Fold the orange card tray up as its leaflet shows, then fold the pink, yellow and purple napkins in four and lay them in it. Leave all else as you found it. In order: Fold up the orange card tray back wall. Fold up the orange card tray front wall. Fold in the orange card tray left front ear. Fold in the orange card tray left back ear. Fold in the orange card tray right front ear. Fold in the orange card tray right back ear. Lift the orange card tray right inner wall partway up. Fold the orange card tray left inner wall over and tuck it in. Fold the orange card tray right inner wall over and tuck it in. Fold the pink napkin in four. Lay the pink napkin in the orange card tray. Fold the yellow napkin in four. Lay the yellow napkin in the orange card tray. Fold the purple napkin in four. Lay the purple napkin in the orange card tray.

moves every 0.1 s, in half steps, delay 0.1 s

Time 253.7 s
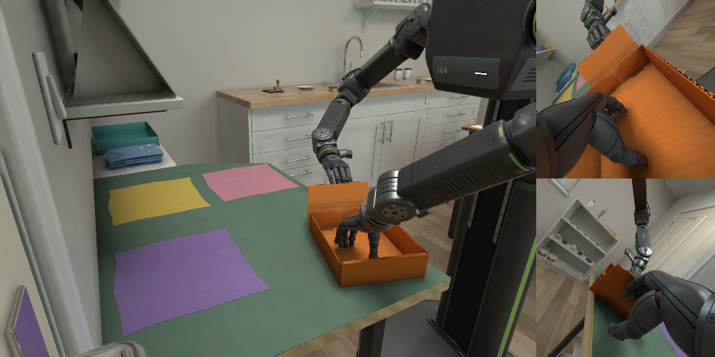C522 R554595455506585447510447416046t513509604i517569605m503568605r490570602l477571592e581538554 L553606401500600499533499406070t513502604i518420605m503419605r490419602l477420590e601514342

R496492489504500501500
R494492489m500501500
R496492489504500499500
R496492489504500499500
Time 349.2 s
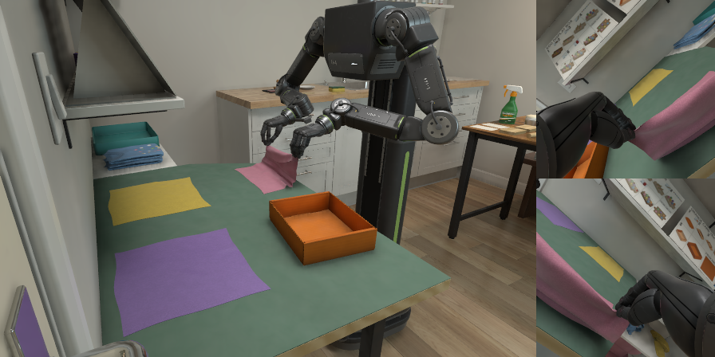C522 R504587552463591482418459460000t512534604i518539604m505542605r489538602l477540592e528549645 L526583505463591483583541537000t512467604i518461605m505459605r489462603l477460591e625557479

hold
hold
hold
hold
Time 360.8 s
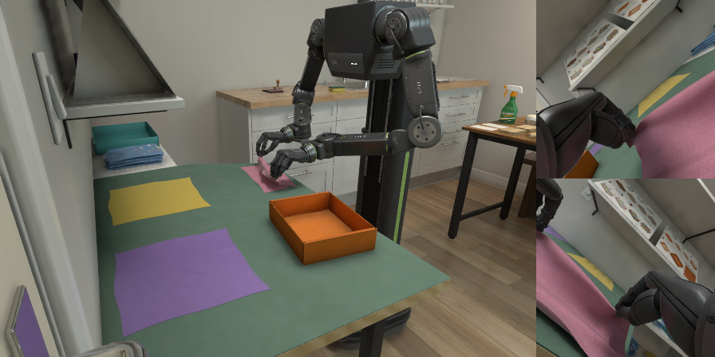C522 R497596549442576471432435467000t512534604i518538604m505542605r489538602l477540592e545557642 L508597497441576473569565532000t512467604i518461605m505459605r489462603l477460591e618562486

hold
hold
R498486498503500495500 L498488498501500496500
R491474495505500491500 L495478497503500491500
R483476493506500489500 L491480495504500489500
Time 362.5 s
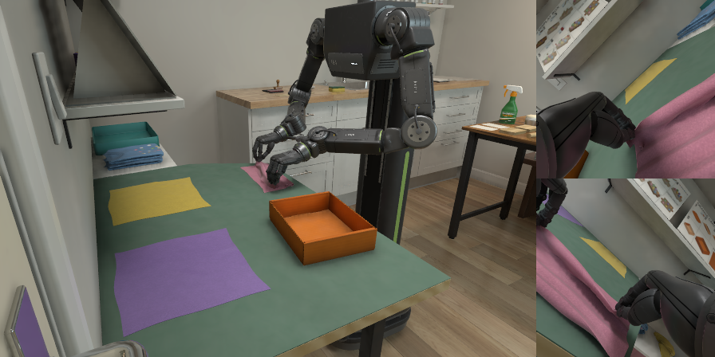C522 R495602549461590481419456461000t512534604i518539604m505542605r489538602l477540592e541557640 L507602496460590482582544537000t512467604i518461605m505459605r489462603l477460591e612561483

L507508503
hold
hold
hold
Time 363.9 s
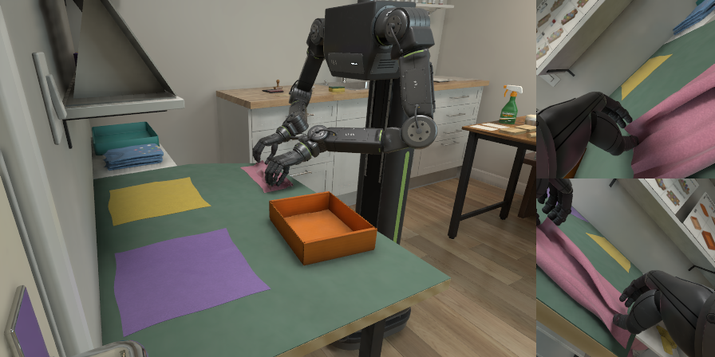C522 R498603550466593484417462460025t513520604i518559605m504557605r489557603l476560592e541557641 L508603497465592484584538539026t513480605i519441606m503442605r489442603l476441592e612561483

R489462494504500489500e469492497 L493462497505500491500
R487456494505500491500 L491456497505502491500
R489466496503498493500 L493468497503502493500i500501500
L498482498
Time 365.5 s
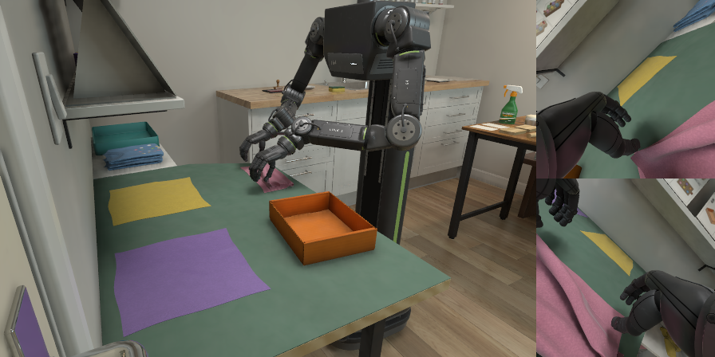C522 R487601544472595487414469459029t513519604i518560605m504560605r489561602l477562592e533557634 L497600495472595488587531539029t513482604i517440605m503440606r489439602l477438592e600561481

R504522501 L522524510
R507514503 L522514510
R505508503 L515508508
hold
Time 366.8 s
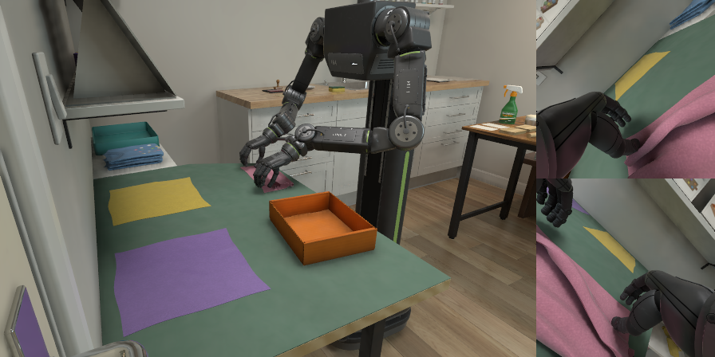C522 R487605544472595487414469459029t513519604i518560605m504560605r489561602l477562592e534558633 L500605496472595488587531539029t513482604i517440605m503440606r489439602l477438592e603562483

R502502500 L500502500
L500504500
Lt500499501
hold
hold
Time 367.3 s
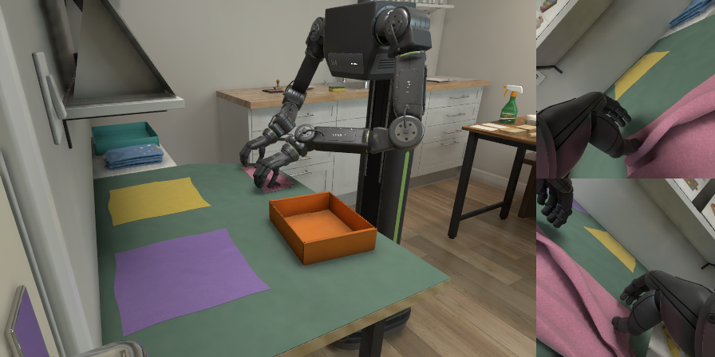C522 R488605544472595487414469459029t512519604i518560605m504560605r489561602l477562592e534558633 L500605497472595488587531539029t512481604i517440605m503440606r489439602l477438592e603562483

hold
Rt500499501
R498502500
R494500499 L498502498
R487500496 L495502497t500500499
R481500495t500499500 L493502495t500501499
R481498493 L493500495
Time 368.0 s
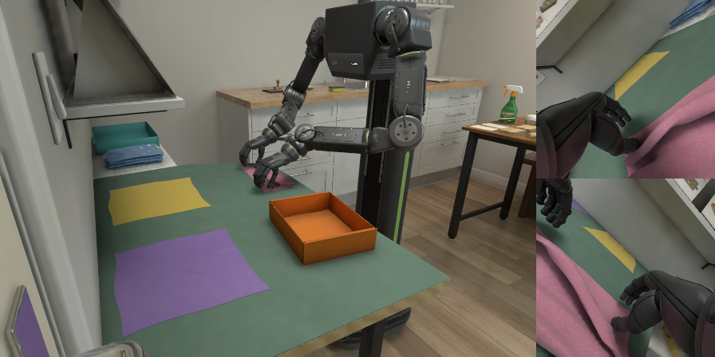C522 R487605544473595487414470459029t513518605i518560605m504560605r489561602l477562592e534558633 L500605496472595488587531539028t512481605i517440605m503440606r489439602l477438592e602562483

R481498495 L493500495
R483496495 L493498497
R487496496
hold
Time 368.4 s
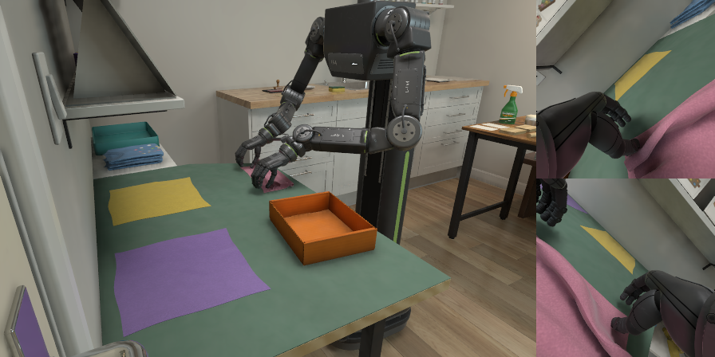C522 R483605543473595487414470458030t512518605i518560605m504560605r489561602l477562592e532557632 L498605496472595488587531539029t512482604i517440605m503440606r489439602l477438592e601562483

R500498500t500501500 L500500500
Lt501500501
hold
hold
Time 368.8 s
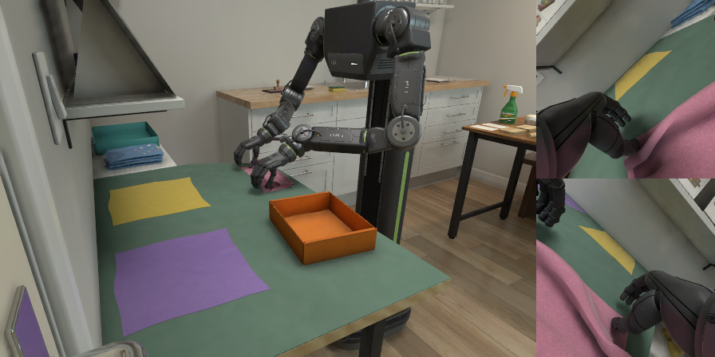C522 R482605542472595487414469459030t513518605i518560605m504560605r489561602l477562592e532557631 L498605495472595488587531539029t512482604i517440605m503440606r489439602l477438592e601562483

R500502500
R500504500 L500504500t501500500
R494504499 L496504499
R488502498 L491504495
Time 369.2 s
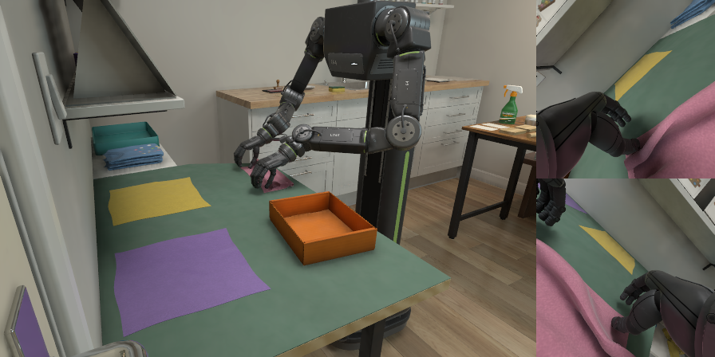C522 R482605542472595487414469459029t513518605i518560605m504560605r489561602l477562592e532557631 L498605495472595488587531539029t512482605i517440605m503440606r489439602l477438592e601562483

R483502495 L489504494
R481502493 L487502492t501500500
R479500493 L487502492
R479500495t500500499 L487502492
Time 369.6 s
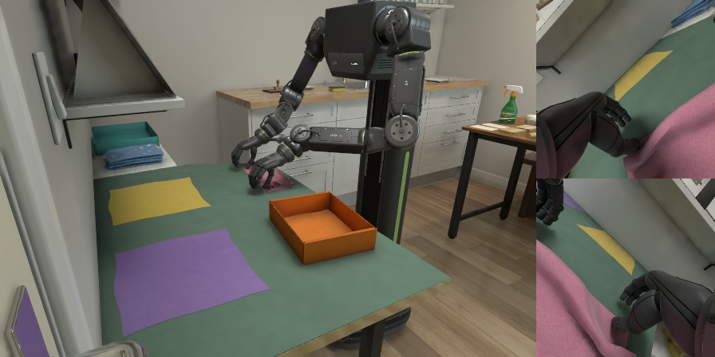C522 R479605542473595487414469459029t513519605i518560605m504560605r489561602l477562592e531557630 L496605495472595488587530539029t513482605i517440605m503440606r489439602l477438592e599561483

R479502495 L487502492
R481500495 L487502494
L491502495
Lt499500500
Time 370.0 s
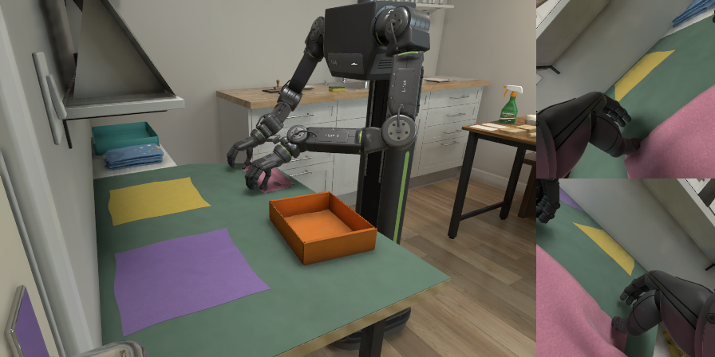C522 R476605541473595487414469459029t513519604i518560605m504560605r489561602l477562592e529557628 L493605494472595488587531539029t513481604i517440605m503440606r489439602l477438592e597561483

R500500500
Rt500500501
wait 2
R496500499 L497502496
R491502495 L491502495
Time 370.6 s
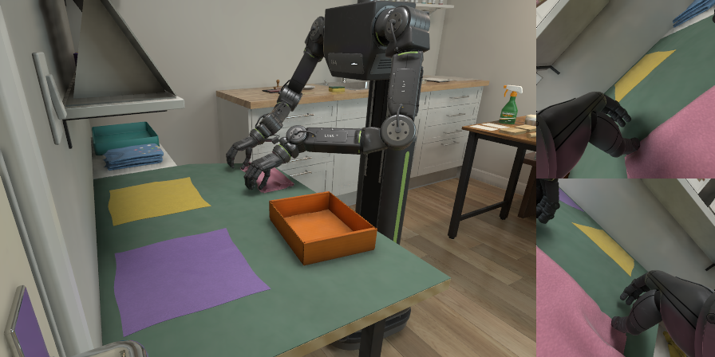C522 R475605541473595487414469459029t513519605i518560605m504560605r489561602l477562592e529557628 L493605493472595488587531539028t513481604i517440605m503440606r489439602l477438592e597561483

R487502494t500499500 L487502494t499501501
R487502494 L487502494
R489496496 L491498493
R494488499 L495490495
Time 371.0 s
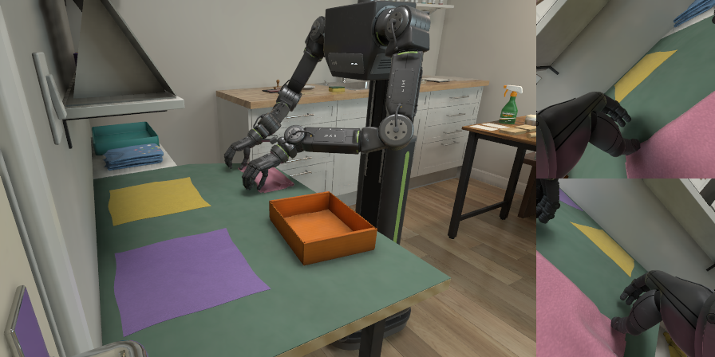C522 R473605540473595487414470459030t513518605i518560605m504560605r489561602l477562592e528557627 L491605493472595488587530539030t512483605i517440605m503440606r489439602l477438592e595561483

R500468500 L502470498t500499500
R509444507e485486519 L509446503t500499499
R517426519 L525426506
R520420535 L535420504e520488472
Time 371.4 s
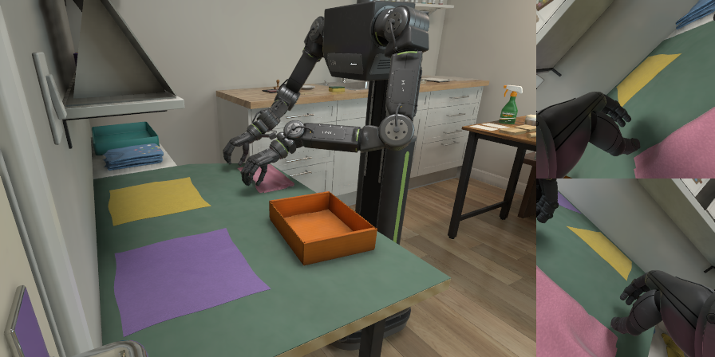C522 R473599540472595487414469459030t513518605i518560605m504560605r489561602l477562592e526556628 L491600492472595488587531539029t512481605i517440605m503440606r489439602l477438592e595561482

R520430543 L539428502
R515444542 L534444498
R509466529 L524468498
hold
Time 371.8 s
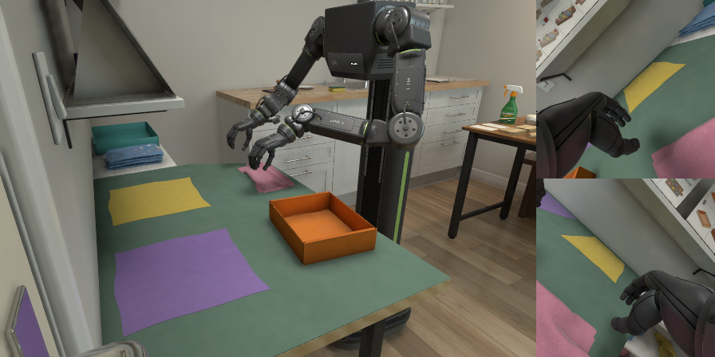C522 R476588547472595486414469459030t513518605i518560605m504560605r489561602l477562592e525552636 L497588492471595488587531539029t512481604i517440605m503440606r489439602l477438592e599559477

hold
R502500502 L502498500
hold
L502498502
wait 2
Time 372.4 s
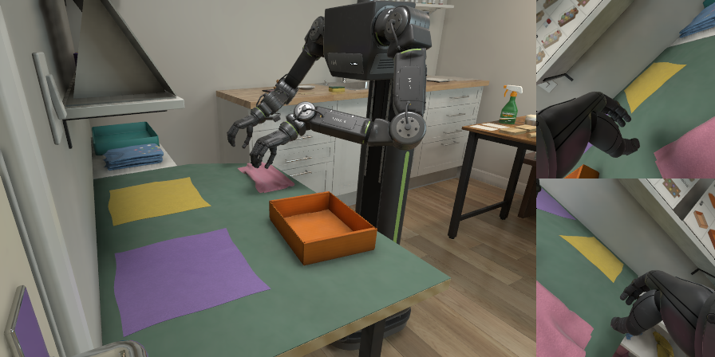C522 R477587548472595487414469459030t513518605i518560605m504560605r489561602l477562592e525551638 L498587492472595488587531539029t512481604i517440605m503440606r489439602l477438592e600559476

hold
R496494513502498500500 L501498506500506498500t500504500i500496500m500496500r500496500l500496500
R492490526 L500498514499514496500
R485484545502496498500 L498496527501526494500
R479480556502494498500 L496496535501536492500
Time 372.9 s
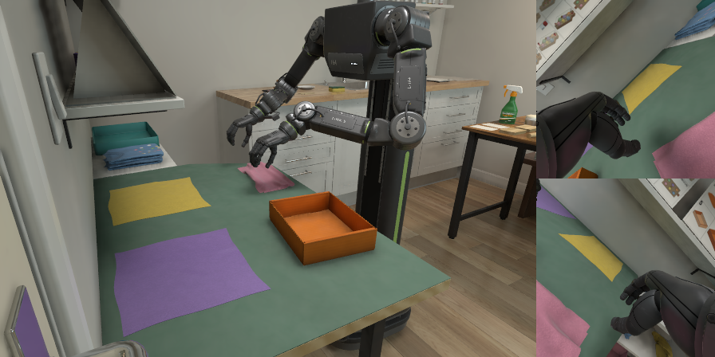C522 R476586551473595487415470458030t513518605i518560605m504560605r489561602l477562592e524549640 L498587494473596489589530535035t512484604i517437606m503437606r489436602l477435592e600558476

R477476567502494498500 L496494539501542492500
R475474569502494498500 L495494539500544490500
R475476569502494498500e484434563 L496494539502544489500
R475474569501494496500 L495496539502544489500
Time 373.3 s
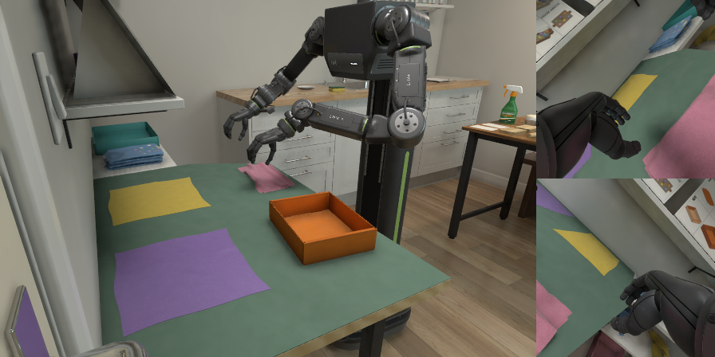C522 R472582562475596487416472454030t513518605i518560605m504560605r489561602l477562592e523542650 L497586501476597495596524512036t512485604i517436606m503436606r489435602l477434592e598555471

R475476569501494496500 L497496541502544489500
R479476570502492498500 L495496541502546489500
R484476572502490500500 L496500547501546492500e459470474
R490474571502490500500 L495502552499546494500
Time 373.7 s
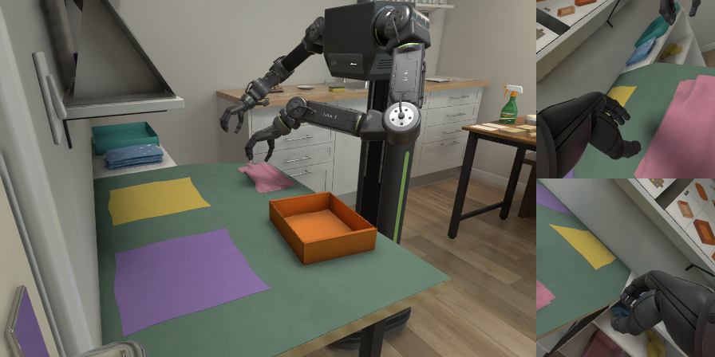C522 R467578574477596487417473450030t513518605i518560605m504560605r489561602l477562592e521529661 L496586508482598501597518486036t512485604i517436606m503436606r489435602l477434592e592551466

R494478562500490500500 L494506558499544494500
R498484547500492500500 L492508560497544494500
R499490529 L492508560497544494500
L492508560497546494500
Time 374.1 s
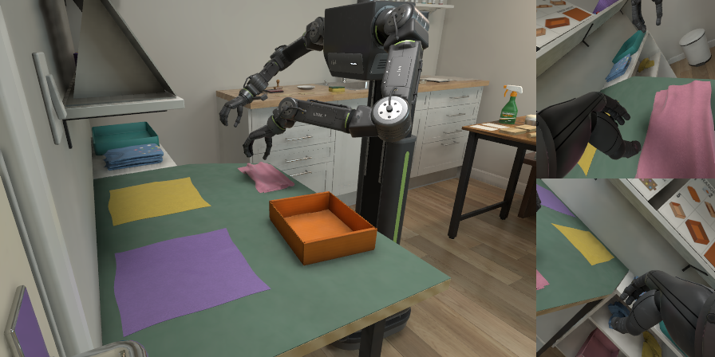C522 R466575584478596486420474446030t513518605i518560605m504560605r489561602l477562592e523516669 L495587518486599504591514461036t512485604i517436606m503436606r489435602l477434592e585547464

L494508560497546494500
L494508562497544494500
L494508562497544494500
L494508562497544494500
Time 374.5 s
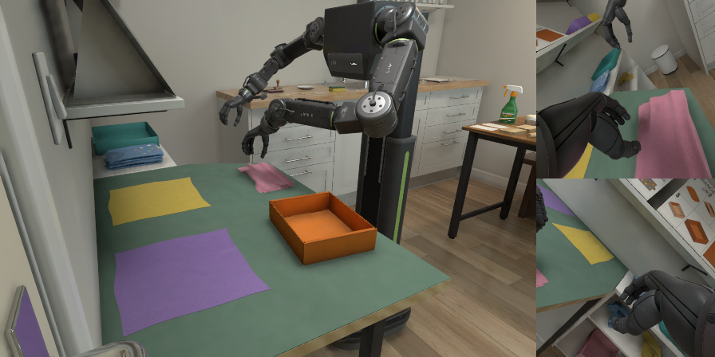C522 R466574585478597486420474445030t513518605i518560605m504560605r489561602l477562592e523514670 L494589529491599505578510438036t512485604i517436606m503436606r489435602l477434592e575544465

L492508562497544496500
L492510562497544496500
L492516562497544494500
L494526562495542495500
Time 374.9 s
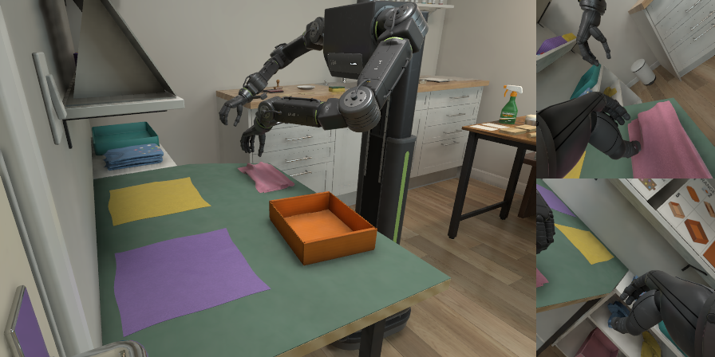C522 R466574585478597486420474445030t513518605i518560605m504560605r489561602l477562592e523514670 L492591540495600505559507419036t512485604i517436606m503436606r489435602l477434592e565542470

L496544561495538495500
L498556557495534497500
L499560541496522499500
L501552520
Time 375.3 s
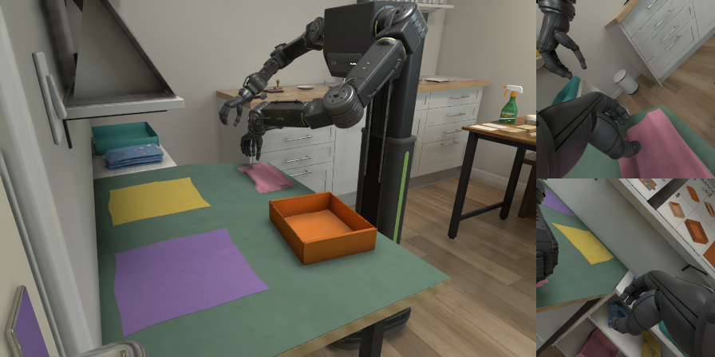C522 R466574585478597486420474445030t513518605i518560605m504560605r489561602l477562592e523514670 L491599550499600502539502408036t512485604i517436606m503436606r489435602l477434592e556541480

L503534506
hold
L502504498500500500500
hold
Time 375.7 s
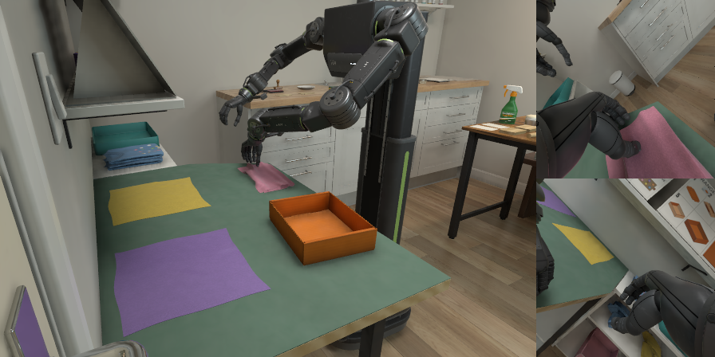C522 R466574585478597486420474445030t513518605i518560605m504560605r489561602l477562592e523514670 L491605552499600501537502407036t512485604i517436606m503436606r489435602l477434592e555543485

L502498500
hold
hold
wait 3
R504498497 L504498497
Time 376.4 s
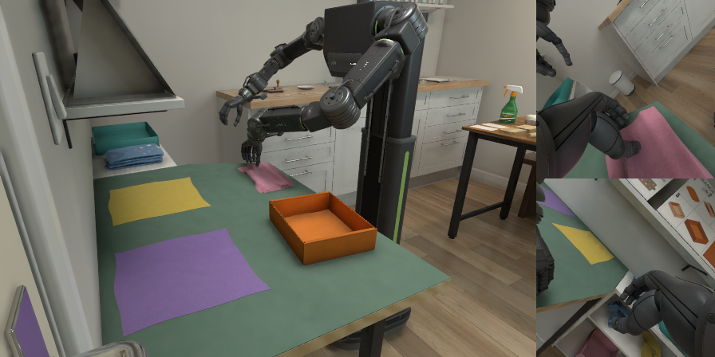C522 R466574585478597486420474445030t513518605i518560605m504560605r489561602l477562592e523514670 L491605552499600501536501407036t512485604i517436606m503436606r489435602l477434592e555543485

hold
hold
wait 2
L500502502
L499506504
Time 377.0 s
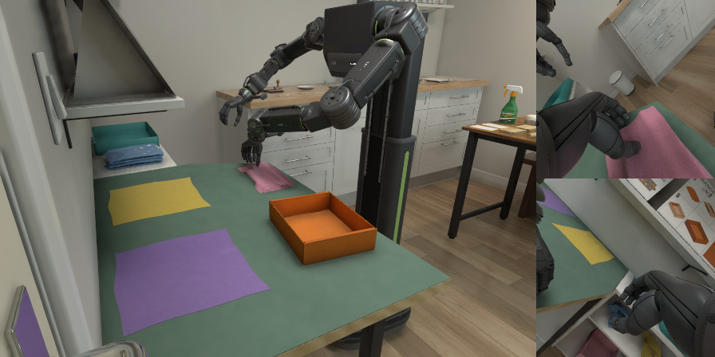C522 R466574585478597486420474445030t513518605i518560605m504560605r489561602l477562592e523514670 L491605552499600501536501407036t512485604i517436606m503436606r489435602l477434592e555543485

L499510506
L501510504
L502508502
L502506500
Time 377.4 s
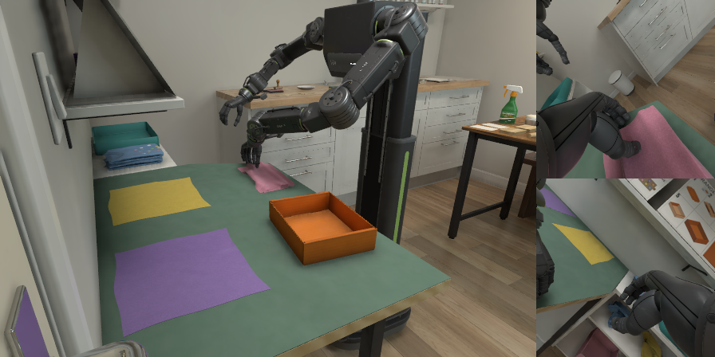C522 R466574585478597486420474445030t513518605i518560605m504560605r489561602l477562592e523514670 L491607552499600501536501407037t512485604i517436606m503436606r489435602l477434592e555544487

hold
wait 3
Lt501500501
hold
hold
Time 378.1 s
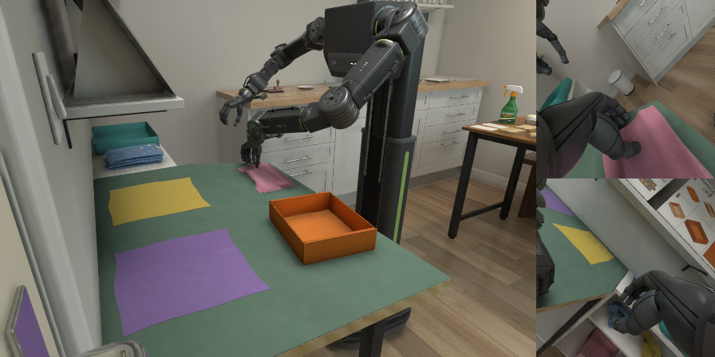C522 R466574585478597486420474445030t513518605i518560605m504560605r489561602l477562592e523514670 L491607553499600501536501407037t512486604i517436606m503436606r489435602l477434592e555544487

Lt500494500i500506500m500506500r500505500l500505500
hold
Li500506500m500506500r500505500
L504504499t500494500i500506500m500506500r500506500l500505500
Li500506500m500506500r500506500l500505500
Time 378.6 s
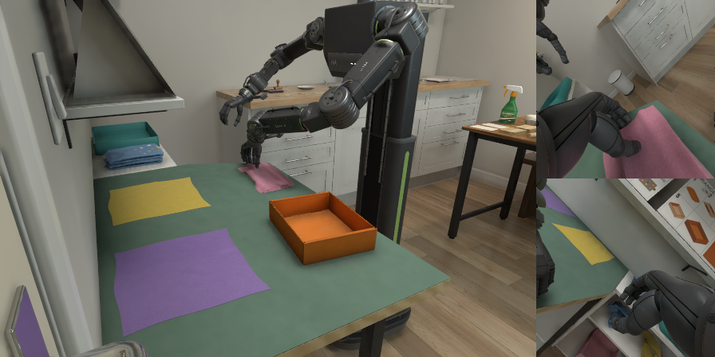C522 R466574585478597486420474445030t513518605i518560605m504560605r489561602l477562592e523514670 L491607552499600501536501407030t512485605i517442606m503442606r489440602l477439592e555544487

Lt500496500i500506500m500506500r500506500l500505500
Lt500498500i500506500m500506500r500506500l500505500
Lt500498499i500506499m500506499r500506500l500505500
Li500506499m500506499r500506500l500505500
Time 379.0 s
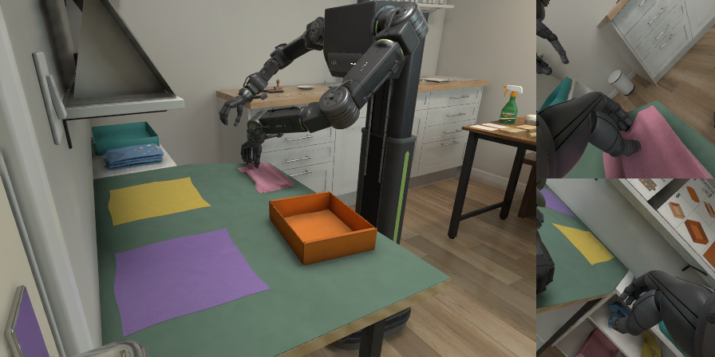C522 R466574585478597486420474445030t513518605i518560605m504560605r489561602l477562592e523514670 L491607552499600501537501407023t512484605i517449606m503449606r489447602l477444592e555544487

L502502500i500506500m500506500r500506500l500505500
L502502500r500506500l500505500
Li500505500m500505500r500506500l500505500
L504504499i500506499m500506500r500506500l500505500
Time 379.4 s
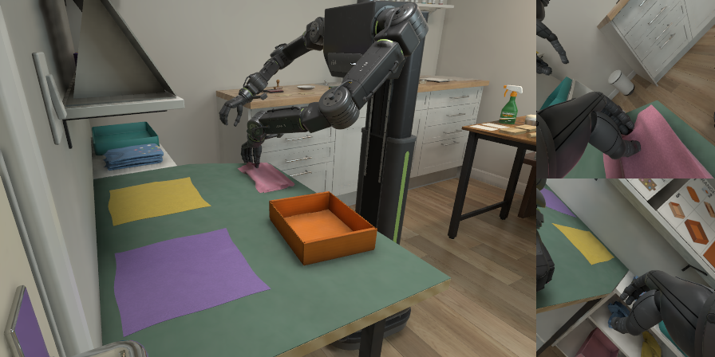C522 R466574585478597486420474445030t513518605i518560605m504560605r489561602l477562592e523514670 L491607553499600501536501407017t512484604i517455606m503455606r489454603l477450592e555544487

L504504497i500506498m500506500r500506499l500506500
Lt501489499m500502499l500507500
Lt502476494i499509496m501504497
Lt504466488i498514493m501507495
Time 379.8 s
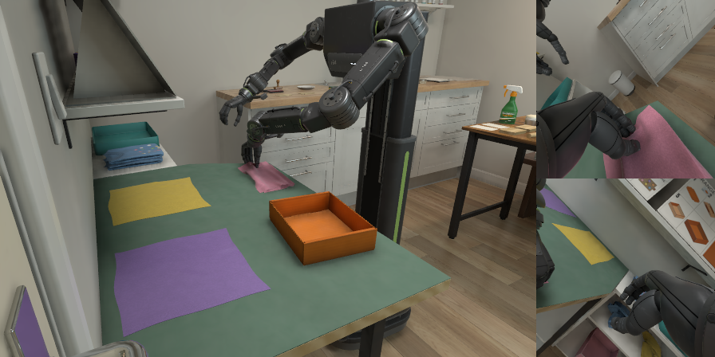C522 R466574585478597486420474445030t513518605i518560605m504560605r489561602l477562592e523514670 L491607553499600501536501407009t512483604i517462604m503461606r489461602l477457592e555544487

L502504500t504468487i498514493m501507496
Lm501508496
L504504497t504470486i497516491m501507497
L505504493t504469486
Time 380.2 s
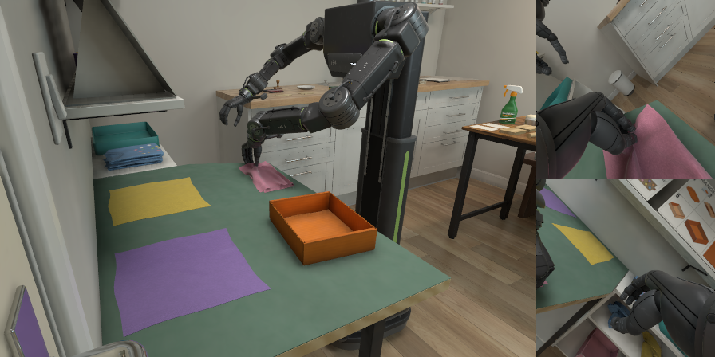C522 R466574585478597486420474445030t513518605i518560605m504560605r489561602l477562592e523514670 L491607553499600501536501407000t512474604i518463604m503464603r489462602l477460592e555544487

hold
L507504491t504469485i497516491
L507504491
L507504491t504469485
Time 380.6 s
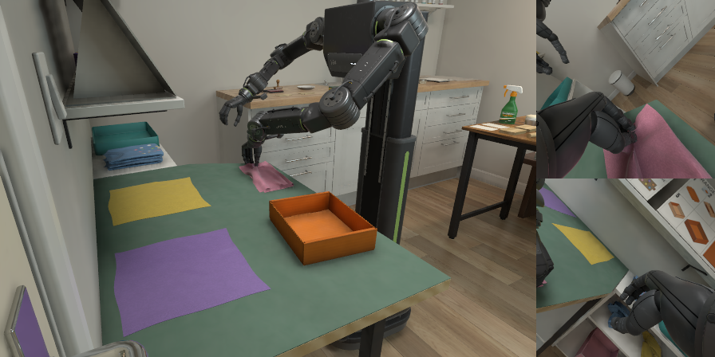C522 R466574585478597486420474445030t513518605i518560605m504560605r489561602l477562592e523514670 L491607552499600501536501407000t513473604i518462604m503464604r489462602l477460592e555544487

L507504491
L507504491m501507496
L506504489
hold
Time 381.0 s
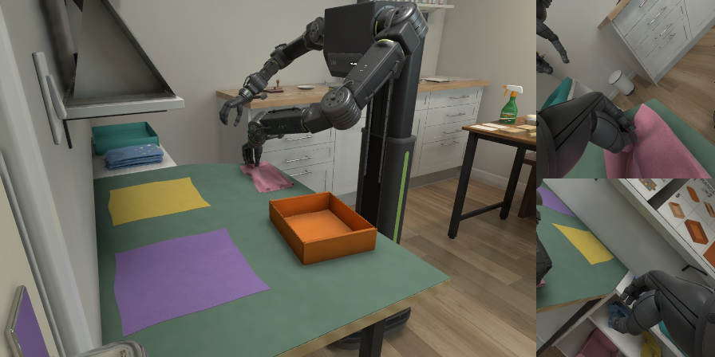C522 R466574585478597486420474445030t513518605i518560605m504560605r489561602l477562592e523514670 L492607551499600501536502407000t513472604i518461604m503464604r489462602l477460592e556544486

L506506489
hold
L505504493
hold
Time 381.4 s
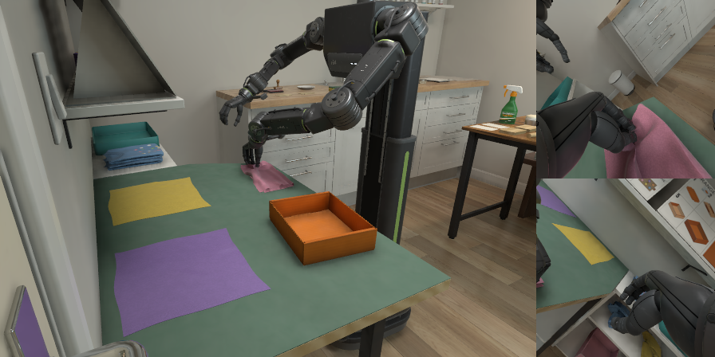C522 R466574585478597486420474445030t513518605i518560605m504560605r489561602l477562592e523514670 L492607550499600501537502407000t513472604i518461604m504464604r489462602l477460592e556544485

L503504495
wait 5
Lt503473488i498514493m500504497r500498501l499498500
L502504500t502487495i499500499m499492500r500493501l498491501
L502504502t500504500i500484502m500481502r500480501l498482501
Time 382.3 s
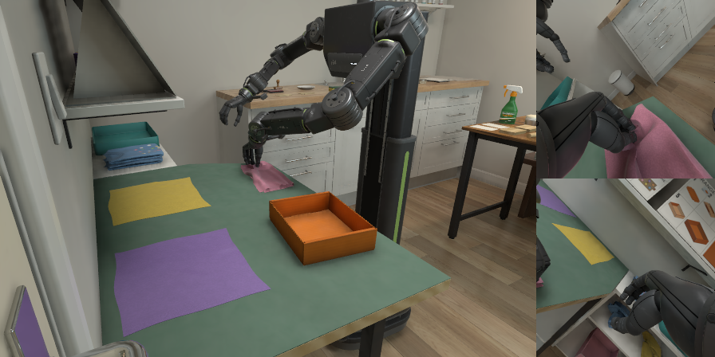C522 R466574585478597486420474445030t513518605i518560605m504560605r489561602l477562592e523514670 L492607550499600501537502407000t513472604i518461604m503464604r489462602l477460592e557544485

L501504504t500511501i500480502m500477502r500481500l500479500
L499504504t500515502i500480501m500483501r500487500l501487499
L499504506t500515501i500478499m501485500r500492499
L501504504t500513501i500481499m501489500l501496499
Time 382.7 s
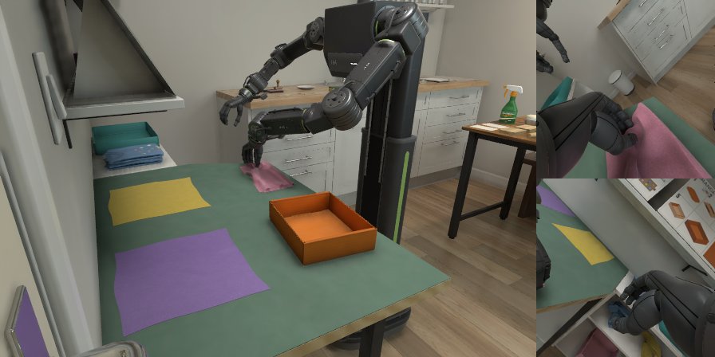C522 R466574585478597486420474445030t513518605i518560605m504560605r489561602l477562592e523514670 L492607550499600501536502407017t513476604i517449605m503444605r489443603l476440592e556544485

L500504502t500512500i500490499m501496500
L502504502t500511501i500501501m500501501
L502504502i500506501m500503500
L502504502i500506501
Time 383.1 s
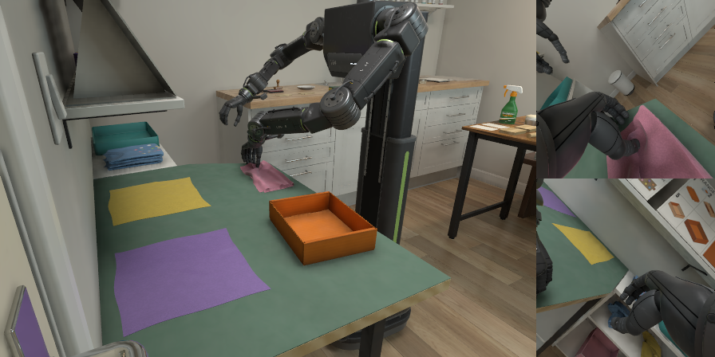C522 R466574585478597486420474445030t513518605i518560605m504560605r489561602l477562592e523514670 L491607552499600501536501407036t513483604i517432604m504436605r489439602l477436592e556544486

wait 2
Lt501505501
hold
Lt501504501
Lt501504501
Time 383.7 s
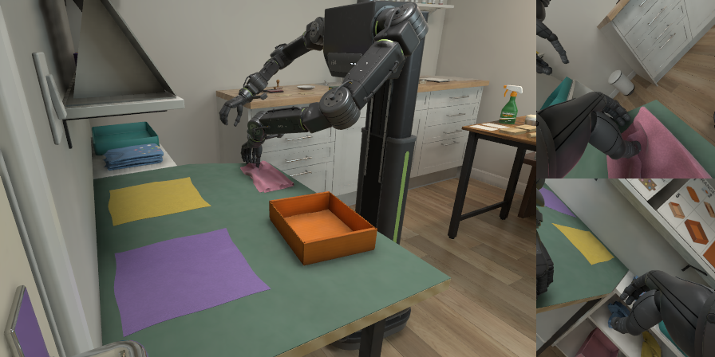C522 R466574585478597486420474445030t513518605i518560605m504560605r489561602l477562592e523514670 L491607552499600501536501407034t513485605i517438605m504438605r489438602l477436591e555544487

Lt501503501
L502496500
L504488497
L503476495t501502500
R504498499 L505458493502498502500t500498500
L506448487502496502500t499496499
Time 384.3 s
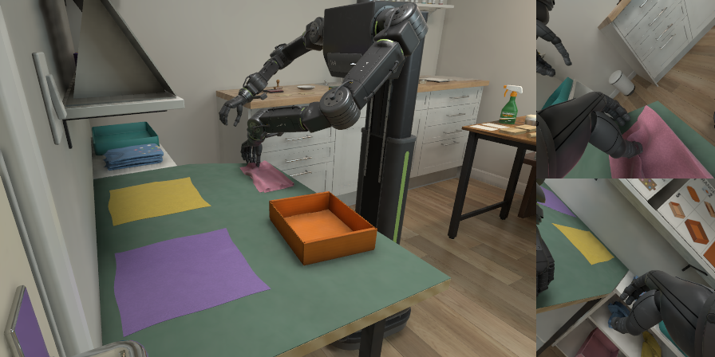C522 R466574585478597486420474445030t513518605i518560605m504560605r489561602l477562592e523514670 L491605552499600501537501407037t513487605i517438605m504438605r489438602l477436591e555544486

L509444480504494501500
L508444474504492501500
L509444470504490501500t500499500
L509450472504492501500
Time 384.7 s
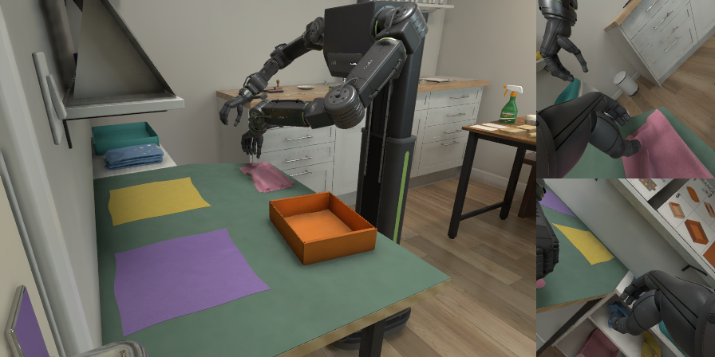C522 R466574585478597486420474445030t513518605i518560605m504560605r489561602l477562592e523514670 L492595548498600503540504409033t513483604i517438605m504438605r489438602l477436591e557542480

L508460476504494501500
L506472485
L505484491502498500500
hold
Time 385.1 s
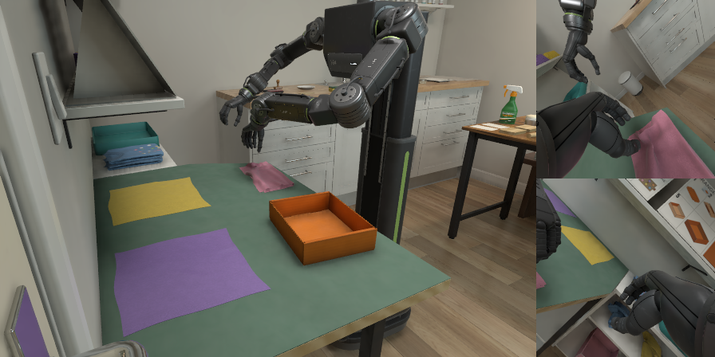C522 R466574585478597486420474445030t513518605i518560605m504560605r489561602l477562592e523514670 L493589545497600505543506410032t513483605i517438605m504438605r489438602l477436591e559540474

hold
L502500500
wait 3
R507500495t500503500i500498500m500498500r500495500l500496500 L515498479502482502500t500495500i500505500m500505500r500505500l500506500
R512504490500502498500t500509498i500495499m500498499 L528496459503466504500
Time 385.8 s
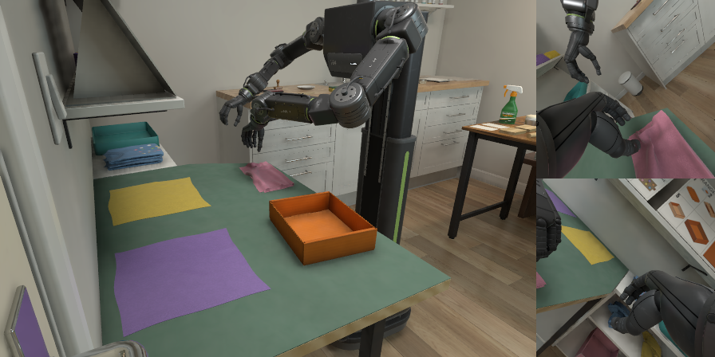C522 R466574585478597486420474445030t513518605i518560605m504560605r489561602l477562592e523514670 L493588545498600505544506410032t513483605i517438605m504438605r489438602l477436591e559540474

R516504487t500503500i500497500m500498500r500498500l500499500 L539496445505456505500t500495500i500505500
R518504485t500505499i500497500r500499500l500498500 L541494440505454505500t500496499m500501500
R518506487502500498500t501515496i500492498m500496499 L541496440505452505500t501487496i500507498m500503499
R516508487502502498500t500499500i500499500m500499500 L539496441505452505500t500497500i500502500m500501500
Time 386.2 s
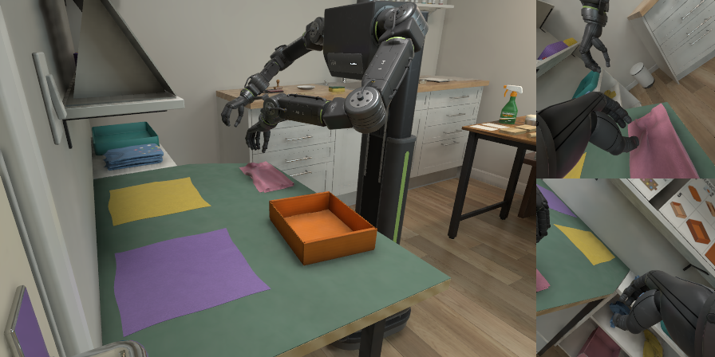C522 R468575583479597486420474446022t513523604i518557605m504558605r489557602l477559592e523516669 L498588537494600507562509422022t513478604i517443605m504443605r489443602l477442591e570542466

R516506487t501508498i500495499m500497499 L541496442505452505500t501491498i500505499m500503499
R518506485t499492502i500504501m500500501 L541496442505452503500t499506502i500497501m500500501
R528512475502502498500 L538502451503454504500
R541520465501504496500 L533508458500456502500
